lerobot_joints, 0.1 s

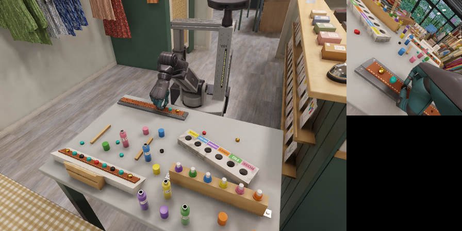R joints 4 133 18 0 -96 1, 524 -23 21, 0 0 -100, 100 -10 0, 0, tips 18 34 104, 18 61 104, 6 34 77, -8 29 70, -17 31 62. Torso joints 240. Base. Camera 1221 309 581, -73 -29 -62, -34 94 -5
{"j1.pos": 4.5, "j2.pos": 133.1, "j3.pos": 17.6, "j4.pos": -0.4, "j5.pos": -96.1, "j6.pos": 0.9, "grip.pos": 0, "thumb_x.pos": 17.9, "thumb_y.pos": 34.3, "thumb_z.pos": 103.5, "index_x.pos": 18.5, "index_y.pos": 61.1, "index_z.pos": 104.0, "middle_x.pos": 6.4, "middle_y.pos": 33.6, "middle_z.pos": 77.3, "ring_x.pos": -8.2, "ring_y.pos": 29.2, "ring_z.pos": 70.3, "little_x.pos": -17.1, "little_y.pos": 31.2, "little_z.pos": 62.2, "t1.pos": 240.4, "forward.pos": 0.0, "left.pos": 0.0, "turn_left.pos": 0.0}

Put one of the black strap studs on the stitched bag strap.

{"j1.pos": 4.5, "j2.pos": 132.9, "j3.pos": 15.7, "j4.pos": -0.4, "j5.pos": -95.8, "j6.pos": 0.9, "grip.pos": 0, "thumb_x.pos": 17.7, "thumb_y.pos": 34.8, "thumb_z.pos": 103.2, "index_x.pos": 18.6, "index_y.pos": 57.9, "index_z.pos": 102.6, "middle_x.pos": 6.3, "middle_y.pos": 33.3, "middle_z.pos": 77.9, "ring_x.pos": -8.4, "ring_y.pos": 29.0, "ring_z.pos": 69.2, "little_x.pos": -16.6, "little_y.pos": 31.5, "little_z.pos": 63.5, "t1.pos": 240.4, "forward.pos": 0.0, "left.pos": 0.1, "turn_left.pos": 0.0}
